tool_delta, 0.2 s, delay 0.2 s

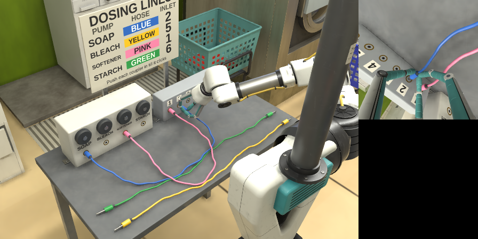R 32 973 1249, -35 83 44, -64 12 -76, 7, tips 0 -15 198, 1 6 196, -7 7 198. Base. Camera 1024, 0 63 78, 100 0 0

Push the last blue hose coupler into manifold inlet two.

R476495516500500500517t500527489i477482486m528480484 B500500500
